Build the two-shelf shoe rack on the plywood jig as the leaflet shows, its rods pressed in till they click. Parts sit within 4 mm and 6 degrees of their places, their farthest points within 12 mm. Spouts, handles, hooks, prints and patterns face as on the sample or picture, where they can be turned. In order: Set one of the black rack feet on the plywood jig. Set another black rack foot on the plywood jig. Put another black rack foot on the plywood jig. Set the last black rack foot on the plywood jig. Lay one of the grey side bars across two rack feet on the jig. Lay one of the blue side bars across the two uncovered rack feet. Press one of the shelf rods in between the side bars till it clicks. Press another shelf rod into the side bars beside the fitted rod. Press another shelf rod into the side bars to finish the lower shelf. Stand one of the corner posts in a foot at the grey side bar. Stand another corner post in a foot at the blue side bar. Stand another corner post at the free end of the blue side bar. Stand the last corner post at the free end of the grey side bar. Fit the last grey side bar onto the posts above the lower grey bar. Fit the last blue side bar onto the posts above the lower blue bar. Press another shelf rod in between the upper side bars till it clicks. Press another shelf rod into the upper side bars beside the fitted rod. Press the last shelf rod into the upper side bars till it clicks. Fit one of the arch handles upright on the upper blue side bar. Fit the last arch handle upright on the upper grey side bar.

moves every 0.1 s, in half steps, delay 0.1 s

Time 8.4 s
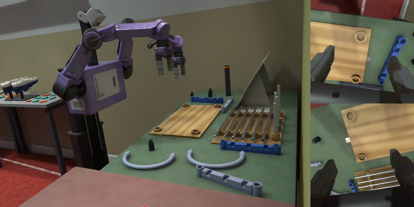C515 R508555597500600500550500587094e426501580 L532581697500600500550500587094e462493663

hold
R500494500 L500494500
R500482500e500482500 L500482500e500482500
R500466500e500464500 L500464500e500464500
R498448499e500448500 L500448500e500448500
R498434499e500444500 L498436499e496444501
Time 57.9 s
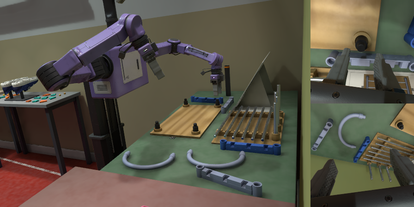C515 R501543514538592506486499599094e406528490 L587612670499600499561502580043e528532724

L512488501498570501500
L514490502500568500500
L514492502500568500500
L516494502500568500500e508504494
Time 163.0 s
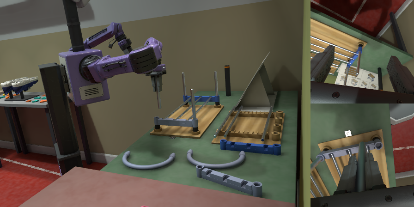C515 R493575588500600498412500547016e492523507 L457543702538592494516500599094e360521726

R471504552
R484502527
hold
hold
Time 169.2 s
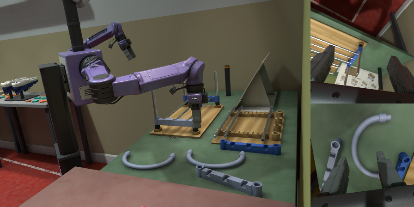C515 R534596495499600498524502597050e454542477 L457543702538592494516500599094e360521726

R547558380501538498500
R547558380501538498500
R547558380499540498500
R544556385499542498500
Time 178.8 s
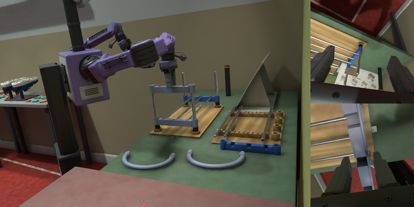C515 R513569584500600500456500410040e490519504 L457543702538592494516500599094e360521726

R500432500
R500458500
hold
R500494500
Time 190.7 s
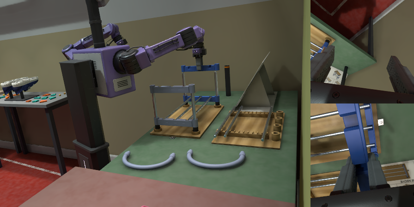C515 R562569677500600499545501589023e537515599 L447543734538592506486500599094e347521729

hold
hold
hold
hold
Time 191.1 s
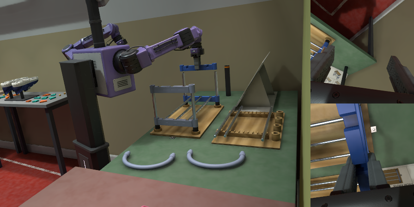C515 R561569682500600500545500589023e536515602 L447543734538592506486500599094e347521729

hold
R504510499
R504520499
R505528497
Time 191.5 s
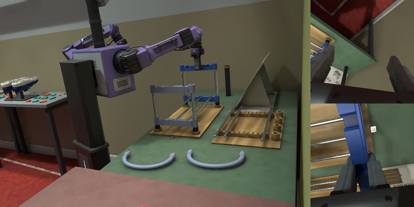C515 R561570682500600500545500589023e536515602 L447543734538592506486500599094e347521729

R502530499
R502530499
R501528498
R501526498
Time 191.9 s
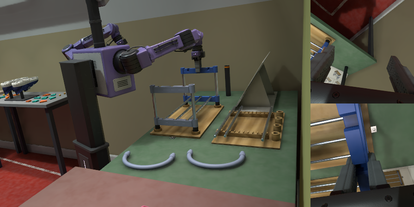C515 R562575682500600500545500589023e536518602 L447543734538592506486500599094e347521729

R501522498
R502522499
R502524499
R504526499
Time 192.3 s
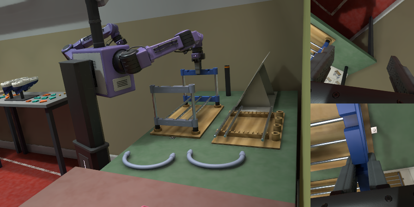C515 R561577682500600500545500590023e537518602 L447542734539592506486500599094e347520729

hold
hold
R504512501500500500500
R502502501e502504494
R502500501
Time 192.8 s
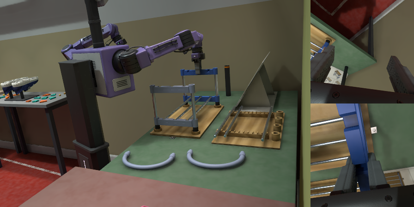C515 R561577681500600501545499590023e537518601 L447543734539592506486500599094e347521729

R502500501500500500517
hold
R498498499
hold
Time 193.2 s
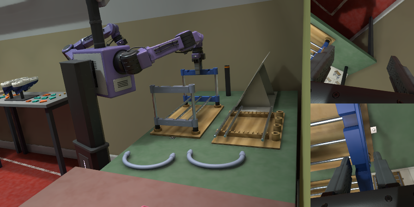C515 R562577682500600501545499590040e537519601 L447543734538592506486500599094e347521729

R498494499
R500472500
R501450498500498500500
R502444486500490500500
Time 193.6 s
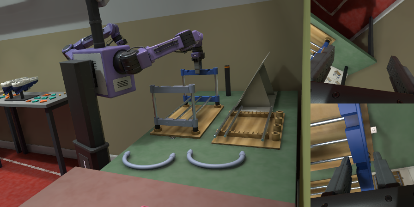C515 R561573682500600501544499590040e536517601 L447543734538592506486500599094e347521729

R503454468500480500510
R510468434498466501500e516496440
R520480406497454503500e522506413
R530496382497444503500e524518397
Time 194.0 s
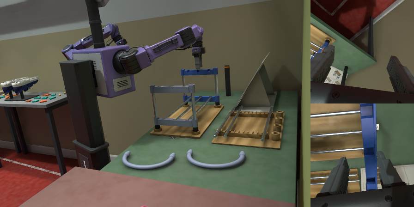C515 R563567673500600500529500596050e538515592 L447543734539592505486500599094e347521729

R539512374497436503500e518526389
R545530373496430501500e513536394
R550546379496428501500e507544400
R554560386496428501500e503548414
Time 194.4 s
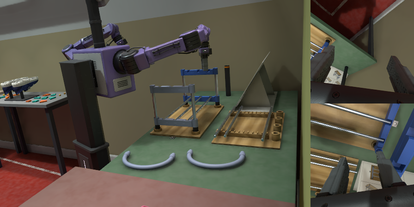C515 R570570652500600499491501600050e541520574 L447543734538592506486500599094e347521729

R555570391498428499500e498550417
R553576396500428500500e494550424
R551580398500430500500
R548584399500432500500
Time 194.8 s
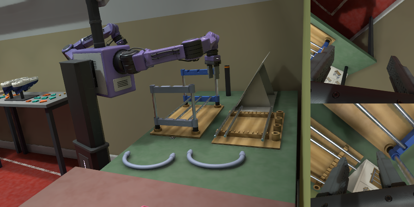C515 R578581637500600498455502590050e541526564 L447543734538592506486500599094e347521729

R546584401500434500500
R541584401502436501500
R537580402502438501500
R528566414502444501500
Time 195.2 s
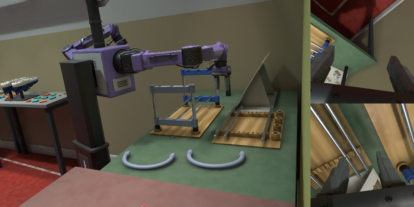C515 R586597618500600499423501563050e537534551 L447543734538592506486500599094e347521729

R521550431502452501500
R512530458502468501500
hold
hold
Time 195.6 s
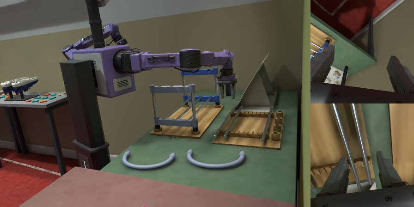C515 R589603609500600500411500546050e535535546 L447543734538592506486500599094e347521729

hold
hold
hold
R489512478501500498481
R479524457
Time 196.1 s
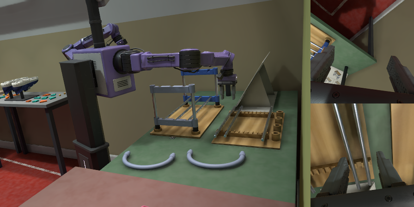C515 R589603609500600500410500545050e535535546 L447543734538592506486500599094e347521729

R468538435
R465546430500500500500
R465556430
R471562440
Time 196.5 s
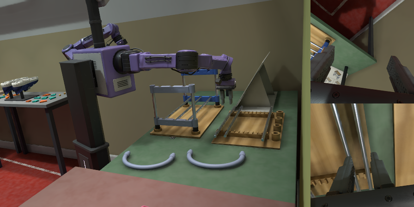C515 R584609600501600500410500545031e530536538 L447543734538592506486500599094e347521729

R479570461
R489576480498500499500
R496576493
R499572498
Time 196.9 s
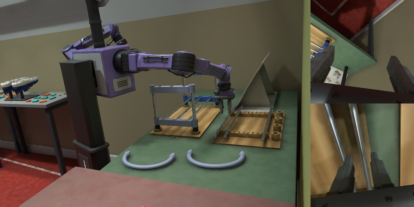C515 R581620592501600500410500545031e527537534 L447543734538592506486500599094e347521729

R501558498
R500544500
R500526500
hold
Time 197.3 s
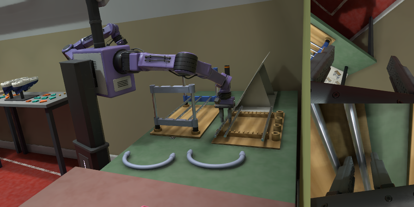C515 R581631592501600499411501545031e529538537 L447543734538592506486500599094e347521729

hold
hold
R500498500500500500469
hold
